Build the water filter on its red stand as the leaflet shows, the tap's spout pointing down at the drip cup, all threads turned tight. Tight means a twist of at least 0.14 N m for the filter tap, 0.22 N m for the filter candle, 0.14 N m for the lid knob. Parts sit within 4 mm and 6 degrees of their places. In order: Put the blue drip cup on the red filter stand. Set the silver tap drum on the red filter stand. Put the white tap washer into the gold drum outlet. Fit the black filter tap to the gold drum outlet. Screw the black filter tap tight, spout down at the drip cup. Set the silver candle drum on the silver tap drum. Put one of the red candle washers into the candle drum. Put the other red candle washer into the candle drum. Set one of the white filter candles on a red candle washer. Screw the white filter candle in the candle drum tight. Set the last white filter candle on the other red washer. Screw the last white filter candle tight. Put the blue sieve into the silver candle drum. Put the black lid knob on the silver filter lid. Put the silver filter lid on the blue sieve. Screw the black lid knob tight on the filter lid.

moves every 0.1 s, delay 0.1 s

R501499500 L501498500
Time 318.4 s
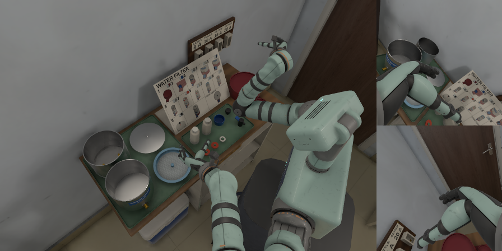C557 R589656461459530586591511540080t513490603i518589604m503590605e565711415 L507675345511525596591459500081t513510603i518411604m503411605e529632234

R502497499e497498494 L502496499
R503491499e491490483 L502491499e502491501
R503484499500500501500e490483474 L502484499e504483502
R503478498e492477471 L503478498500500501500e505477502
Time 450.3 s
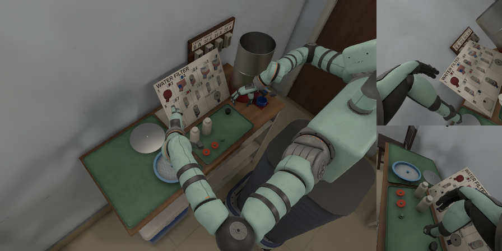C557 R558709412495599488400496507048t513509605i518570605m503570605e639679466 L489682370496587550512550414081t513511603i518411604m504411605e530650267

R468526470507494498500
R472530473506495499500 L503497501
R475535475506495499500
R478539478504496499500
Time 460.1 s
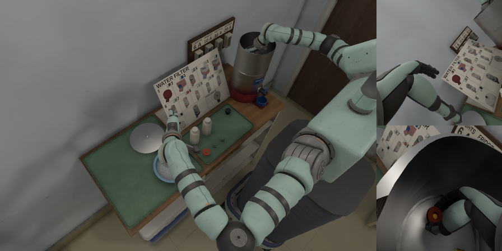C557 R578709482507595470415522548032t513515604i518560605m503561605e668672475 L489681370495587549511550414081t513511603i518411604m504411605e530651267

hold
R501499499
hold
hold
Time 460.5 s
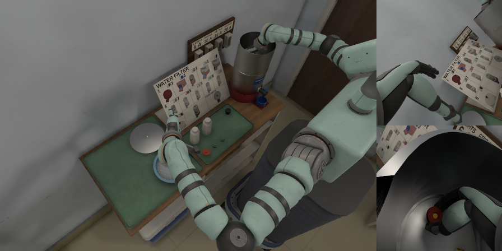C557 R578709482507595470415522548032t513515604i518560605m503561605e668672475 L489681370495587549511550414081t513511603i518411604m504411605e530651267

hold
Rt500505499i499497499m500498499
Rt500501500i500499500m500499500
Rt500499500i500501500m500501500
Rt500499500i500502500m500502500
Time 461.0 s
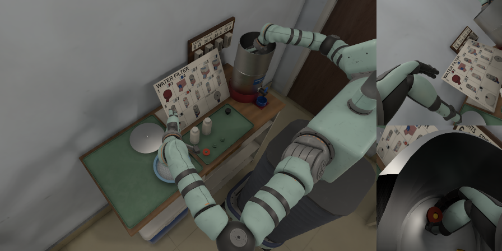C557 R578709482507595470415522548034t513514604i518561605m503561605e668672475 L489681370495587549511550414081t513511603i518411604m504411605e530651267

Rt500498500i500502500m500503500
Rt500497500i500503500m500503500
Rt500495500i500506500m500506500
Rt500497500
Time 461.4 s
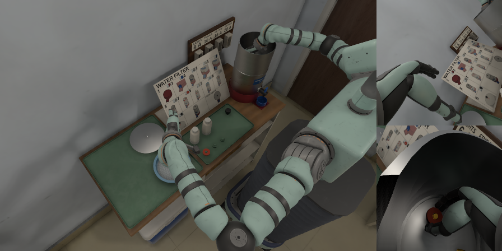C557 R578709482507595470415522548039t513512604i518563605m503564605e668672475 L489681370495587549511550414081t513511603i518411604m504411605e530651267

hold
hold
hold
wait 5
R502485500
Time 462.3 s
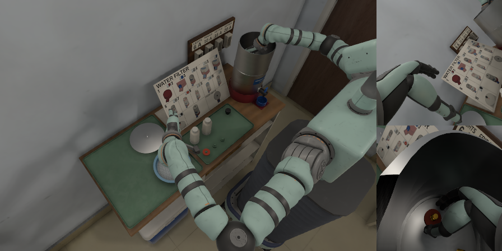C557 R578709482507595470415522548046t512510604i518568605m503569605e668672475 L489681370495587549511550414081t513511603i518411604m504411605e530651267

R504471501
R511462504
R519457507
R519452507
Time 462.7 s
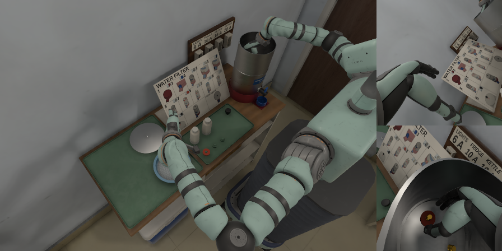C557 R581697483507595470415522548046t512510604i518568605m503569605e671663477 L489681370495587549511550414081t513511603i518411604m504411605e530651267

R515449504
R507449499
R500452491500499500500
R492469474502496501500
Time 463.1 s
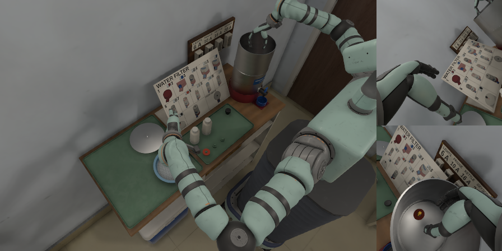C557 R586675484507595470415522548046t512510604i518568605m503569605e672650478 L489681370495587549511550414081t513511603i518411604m504411605e530651267

R487486458503493502500e488496500
R486496452503492502500e484501500
R485502451503492502500e482503500
R483508452503493502500e477505499
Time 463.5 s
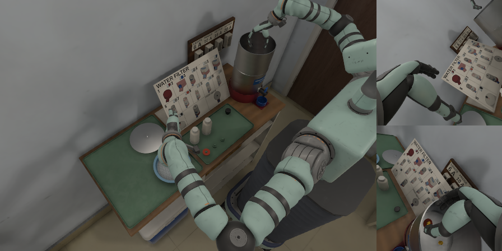C557 R580670466508597475410517540046t512510604i518568605m503569605e666649478 L489681370495587549511550414081t513511603i518411604m504411605e530651267

R481512454503493503500e475508498
R480516457503492503500e471512496
R479522459503493502500
R478524462503493502500
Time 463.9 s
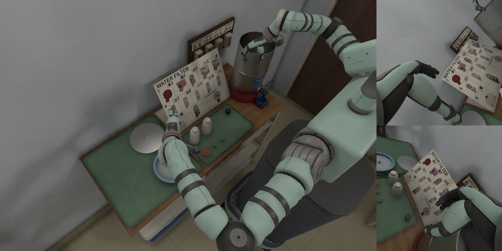C557 R571677446507598482406512531046t512510604i518568605m503569605e653654476 L489681370495587549511550414081t513511603i518411604m504411605e530651267

R478526463503493502500
R478527464503494503500
R477526464503494503500
R477526464503493502500e468524482
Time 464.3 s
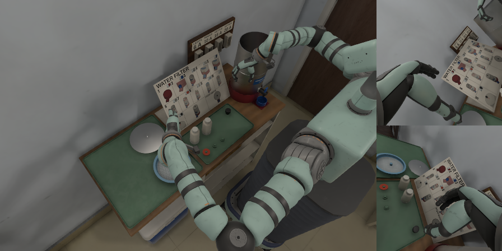C557 R560689430506599487403508522046t512510604i518568605m503569605e639661471 L489681370495587549511550414081t513511603i518411604m504411605e530651267

R478526464503493502500
R478527464503494503500
R477527464503494503500
R477526464503493502500
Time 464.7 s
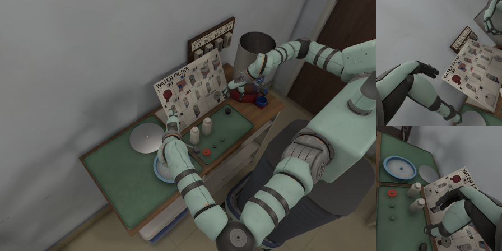C557 R549701414504600492401505512046t512510604i518568605m503569605e625671461 L489681370495587549511550414081t513511603i518411604m504411605e530651267

R477526465503493502500
R478528465503494503500
R478531467502495503500
R479534471502495502500
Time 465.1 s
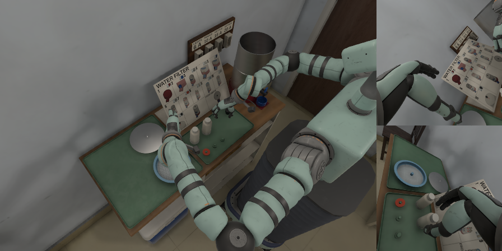C557 R539714398502600497400502502046t512510604i518568605m503569605e615678448 L489681370495587549511550414081t513511603i518411604m504411605e530651267

R481537474502496502500
R483540479
R485543483500499501500e488507475
R488541487e487495480
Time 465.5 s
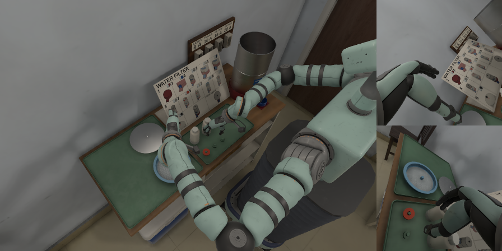C557 R530732387501600499400501497046t512510604i518568605m503569605e609684435 L489681370495587549511550414081t513511603i518411604m504411605e530651267

R490535492500500501500e488493481
R493528495e490496482
R495520497e494501484
R498510499e497503490
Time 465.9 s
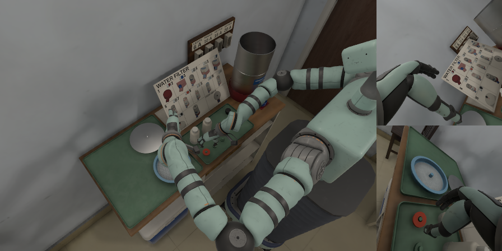C557 R525747382500600500400500497046t512510604i518568605m503569605e605683427 L489682370495587549511550414081t513511603i518411604m504411605e530651267

Re499502496
hold
R501498500
hold
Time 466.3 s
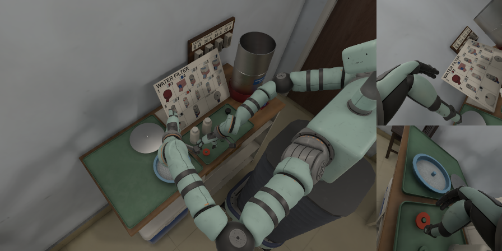C557 R525749382500600499400500497046t512510604i518568605m503569605e605683426 L489681370495587549511550414081t513511603i518411604m504411605e530651267

hold
R501507500t500499500i500502500m500501500
R501516500
R501519500i500501500
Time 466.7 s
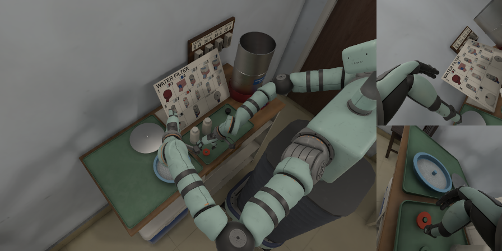C557 R525753382500600499400500497047t512509604i518569605m503569605e606685425 L489681370495587549511550414081t513511603i518411604m504411605e530651267

R501519501
R501515500
R502510500
R502504500
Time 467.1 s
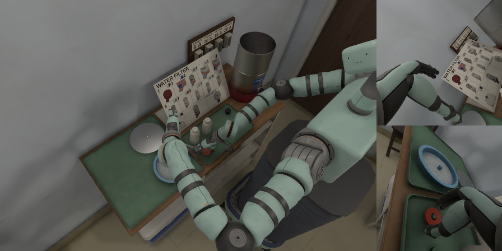C557 R524760382500600499400500497048t512509604i518570605m503569605e607689421 L489681370495587549511550414081t513511603i518411604m504411605e530651267

hold
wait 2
R501498500501500500500t500505500i500495500m500495500
hold
Rt500505500i500495500m500495500
